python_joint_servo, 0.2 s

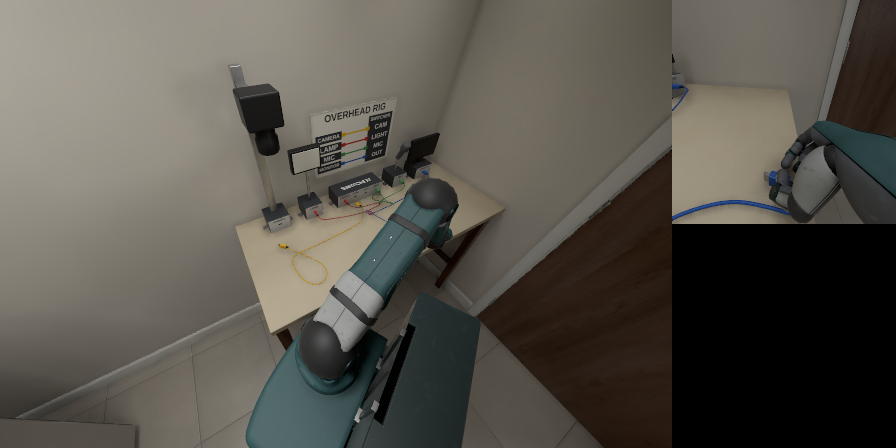R joints 103 54 97 -21 50, -52 -666 878, 37 -45 -81, -77 -64 0, 0, tips 18 37 105, 19 57 106, 6 43 73. Torso joints 677. Base. Head -59 47. Camera -19 104 1629, 36 -59 -73, -86 -52 0
arm.servo_j([1.789, 0.944, 1.689, -0.361, 0.881])
arm.gripper.move(0.000)
arm.move_thumb(0.018, 0.037, 0.105)
arm.move_index(0.019, 0.057, 0.106)
arm.move_middle(0.006, 0.043, 0.073)
torso.move(0.677)
base.move(0.000, 0.000, 0.000)
head.move(-1.027, 0.814)

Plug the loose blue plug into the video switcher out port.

arm.servo_j([1.789, 0.949, 1.687, -0.365, 0.881])
arm.gripper.move(0.002)
arm.move_thumb(0.018, 0.035, 0.106)
arm.move_index(0.019, 0.059, 0.107)
arm.move_middle(0.006, 0.043, 0.074)
